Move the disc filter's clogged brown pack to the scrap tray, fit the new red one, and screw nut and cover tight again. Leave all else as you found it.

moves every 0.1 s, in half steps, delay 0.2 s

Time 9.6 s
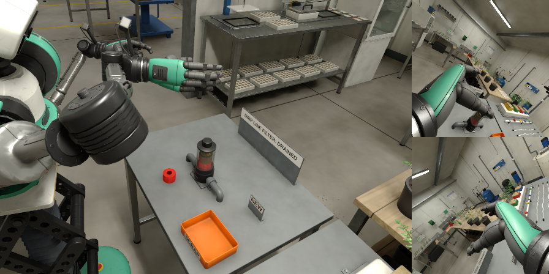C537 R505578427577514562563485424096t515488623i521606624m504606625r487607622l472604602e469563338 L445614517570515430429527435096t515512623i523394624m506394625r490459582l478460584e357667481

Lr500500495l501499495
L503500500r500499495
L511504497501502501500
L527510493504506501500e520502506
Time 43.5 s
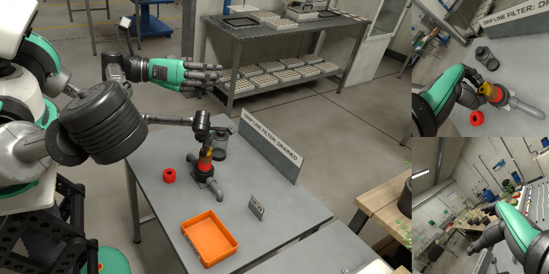C537 R505578427577514562563485424096t515488623i521606624m504606625r487607622l472604602e469563338 L516687475500600500482500402036t515479624i522426625m502430625r491461562l479461556e428647470

L522494515500496500500m502499500e521470505
L524496519r500500502l500500502e518472505
L522498529499508499500
L516498537499522499500
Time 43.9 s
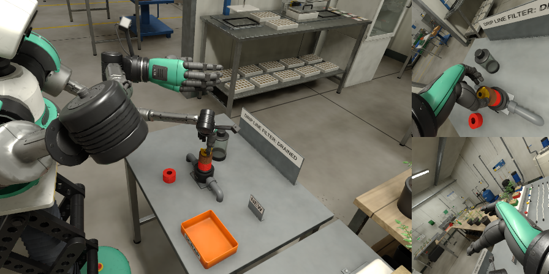C537 R505578427577514562563485424096t515488623i521606624m504606625r487607622l472604602e469563338 L519686478499600500484500401044t514483624i523424625m506424625r491461564l479461558e432642471

L503498541500530500500r499499501l500499501
L491500537501532499500
L478500524500532497500t500496500
L469500508500532500500
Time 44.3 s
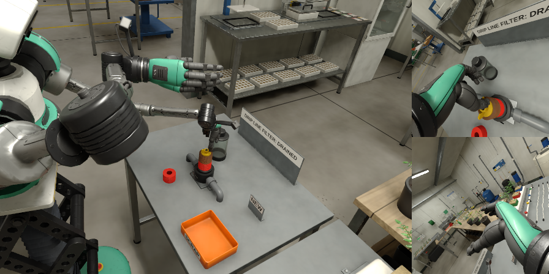C537 R505578427577514562563485424096t515488623i521606624m504606625r487607622l472604602e469563338 L522686485499600500468500405047t516486625i523424625m506424625r490460566l479461560e431641476

L468500490500532500500t497496499
L474500473500532500500
L488500462500532500500t496501500
L505500456500532500500t497504500
